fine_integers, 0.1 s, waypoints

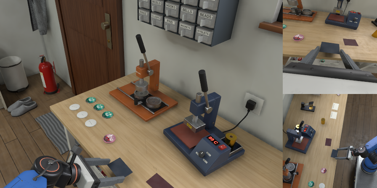R 704 97 43, 83 -4 -56, -5 -100 -1, 89. Camera 412 -406 779, 54 63 -56, 76 -65 0
70374,9656,4260,27578,-806,14641,8922

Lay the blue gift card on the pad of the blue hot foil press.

83506,7973,7210,27534,-754,14694,8575
